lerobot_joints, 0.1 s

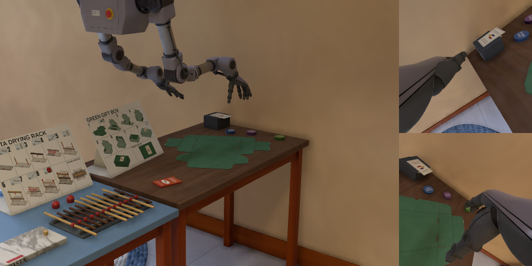R joints 13 0 83 0 -59 0, 562 -268 1072, 0 0 -100, 100 0 0, 96, tips 19 -10 124, 26 107 124, 5 107 125, -16 106 122, -40 102 103. L joints 26 7 41 -164 31 167, 604 218 968, 0 -2 -100, -100 1 0, 28, tips 56 -104 75, 30 -140 101, 5 -153 102, -20 -144 97, -43 -119 90. Torso joints 770. Base. Camera -1736 -1840 1707, 75 59 -28, 62 -79 0
{"right_j1.pos": 13.0, "right_j2.pos": -0.3, "right_j3.pos": 83.1, "right_j4.pos": -0.4, "right_j5.pos": -59.1, "right_j6.pos": 0.1, "right_grip.pos": 100, "right_thumb_x.pos": 18.9, "right_thumb_y.pos": -9.8, "right_thumb_z.pos": 123.9, "right_index_x.pos": 26.1, "right_index_y.pos": 106.8, "right_index_z.pos": 123.9, "right_middle_x.pos": 5.0, "right_middle_y.pos": 106.8, "right_middle_z.pos": 125.3, "right_ring_x.pos": -16.1, "right_ring_y.pos": 106.2, "right_ring_z.pos": 121.7, "right_little_x.pos": -39.7, "right_little_y.pos": 102.0, "right_little_z.pos": 103.2, "left_j1.pos": 26.0, "left_j2.pos": 7.2, "left_j3.pos": 41.1, "left_j4.pos": -163.9, "left_j5.pos": 30.8, "left_j6.pos": 167.5, "left_grip.pos": 29, "left_thumb_x.pos": 56.0, "left_thumb_y.pos": -103.5, "left_thumb_z.pos": 74.8, "left_index_x.pos": 29.9, "left_index_y.pos": -140.0, "left_index_z.pos": 101.1, "left_middle_x.pos": 5.0, "left_middle_y.pos": -153.0, "left_middle_z.pos": 102.2, "left_ring_x.pos": -20.1, "left_ring_y.pos": -144.2, "left_ring_z.pos": 97.1, "left_little_x.pos": -43.5, "left_little_y.pos": -118.7, "left_little_z.pos": 89.6, "t1.pos": 770.2, "forward.pos": 0.0, "left.pos": 0.0, "turn_left.pos": 0.0}

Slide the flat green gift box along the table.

{"right_j1.pos": 13.0, "right_j2.pos": -0.3, "right_j3.pos": 83.1, "right_j4.pos": -0.4, "right_j5.pos": -59.1, "right_j6.pos": 0.1, "right_grip.pos": 71, "right_thumb_x.pos": 76.0, "right_thumb_y.pos": 61.1, "right_thumb_z.pos": 101.1, "right_index_x.pos": 29.6, "right_index_y.pos": 135.5, "right_index_z.pos": 105.3, "right_middle_x.pos": 5.0, "right_middle_y.pos": 137.9, "right_middle_z.pos": 113.8, "right_ring_x.pos": -18.1, "right_ring_y.pos": 127.5, "right_ring_z.pos": 111.7, "right_little_x.pos": -41.2, "right_little_y.pos": 109.5, "right_little_z.pos": 98.2, "left_j1.pos": 26.0, "left_j2.pos": 7.2, "left_j3.pos": 41.1, "left_j4.pos": -163.9, "left_j5.pos": 30.8, "left_j6.pos": 167.5, "left_grip.pos": 29, "left_thumb_x.pos": 55.6, "left_thumb_y.pos": -103.7, "left_thumb_z.pos": 74.6, "left_index_x.pos": 30.1, "left_index_y.pos": -142.5, "left_index_z.pos": 97.8, "left_middle_x.pos": 5.0, "left_middle_y.pos": -152.7, "left_middle_z.pos": 102.5, "left_ring_x.pos": -19.7, "left_ring_y.pos": -144.3, "left_ring_z.pos": 97.0, "left_little_x.pos": -44.6, "left_little_y.pos": -122.0, "left_little_z.pos": 85.2, "t1.pos": 770.2, "forward.pos": 0.0, "left.pos": 0.0, "turn_left.pos": 0.0}
